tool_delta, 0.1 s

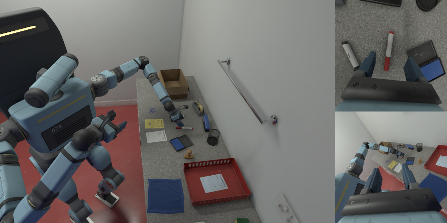R -180 599 615, 48 26 84, 80 27 -54, 50. L 151 1094 1139, 57 82 -4, -6 0 -100, 70. Camera 1179, 3 66 75, 100 -4 0

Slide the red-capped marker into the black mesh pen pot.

R500500500 L499496503500499500500
